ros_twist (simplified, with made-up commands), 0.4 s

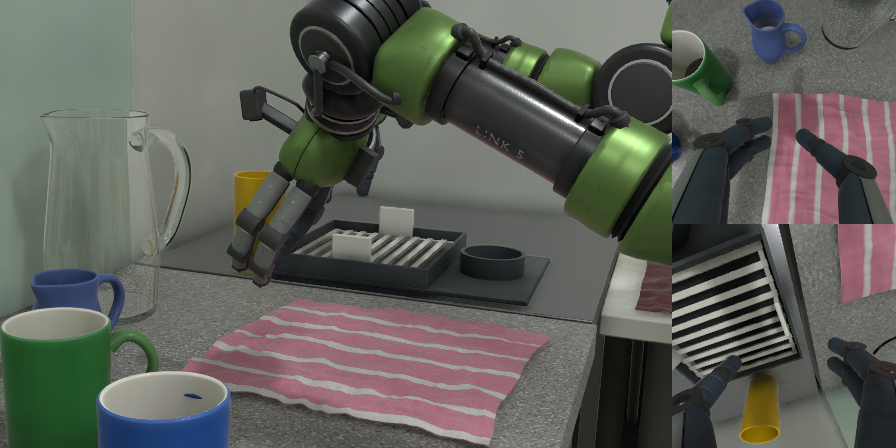R 664 -304 123, 20 4 -98, 22 97 9, 94, tips 0 -56 145, 12 55 147, -12 55 147. L 598 98 127, 47 -1 -88, -5 -100 -1, 26, tips 0 22 146, 12 -21 146, -12 -21 146. Base. Camera 290 815 323, 32 -93 -21, -94 -33 3

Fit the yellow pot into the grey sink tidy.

right_twist: {linear: {x: 0.062, y: -0.045, z: 0.015}, angular: {x: 0.55, y: -0.69, z: -0.97}}
right_gripper: {position: 0.095}
right_thumb: {thumb_x: 0.000, thumb_y: 0.000, thumb_z: 0.000}
right_index: {index_x: 0.000, index_y: 0.000, index_z: 0.000}
right_middle: {middle_x: 0.000, middle_y: 0.000, middle_z: 0.000}
left_twist: {linear: {x: 0.000, y: -0.001, z: 0.000}, angular: {x: 0.00, y: 0.00, z: 0.00}}
left_gripper: {position: 0.026}
left_thumb: {thumb_x: 0.000, thumb_y: 0.000, thumb_z: 0.000}
left_index: {index_x: 0.000, index_y: 0.000, index_z: 0.000}
left_middle: {middle_x: 0.000, middle_y: 0.000, middle_z: 0.000}
cmd_vel: {linear: {x: 0.000, y: 0.000}, angular: {z: 0.000}}
